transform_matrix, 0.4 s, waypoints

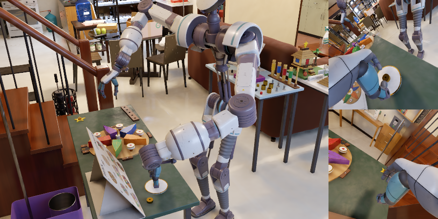R 446 -563 964, 0 0 -100, 95 -32 0, 54, tips 22 21 153, 30 95 155, 5 96 155. L 692 241 834, -1 0 -100, 53 85 0, 26, tips 24 -26 133, 25 -91 135, 8 -54 93. Camera 1435 1262 1819, -56 -70 -43, -77 64 -3
right matrix: 0.316 0.949 0.002 0.446 0.949 -0.316 0.004 -0.563 0.004 0.000 -1.000 0.964; gripper: 0.054; thumb: 0.022 0.021 0.153; index: 0.030 0.095 0.155; middle: 0.005 0.096 0.155
left matrix: -0.851 0.526 -0.010 0.692 0.526 0.851 0.003 0.241 0.010 -0.003 -1.000 0.834; gripper: 0.026; thumb: 0.024 -0.026 0.133; index: 0.025 -0.091 0.135; middle: 0.008 -0.054 0.093

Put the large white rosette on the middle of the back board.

right matrix: 0.316 0.949 0.002 0.445 0.949 -0.316 0.004 -0.563 0.004 0.000 -1.000 0.964; gripper: 0.055; middle: 0.005 0.095 0.155
left matrix: -0.851 0.526 -0.009 0.691 0.526 0.851 0.003 0.240 0.010 -0.002 -1.000 0.820; gripper: 0.021; thumb: 0.024 -0.029 0.133; index: 0.025 -0.088 0.135
